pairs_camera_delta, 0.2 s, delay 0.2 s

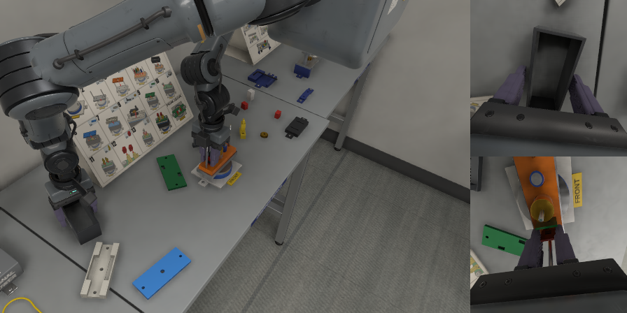R -73 6 1106, -8 72 69, 84 42 -34, 23. L -402 144 987, -9 72 69, -78 38 -50, 70. Base. Camera 858, 8 -72 -69

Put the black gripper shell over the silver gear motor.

R: position x=+0 y=+0 z=+0 grip=+17 | L: position x=+0 y=+0 z=+0 grip=-24 | base forward=+0 left=+0 turn_left=+0.0
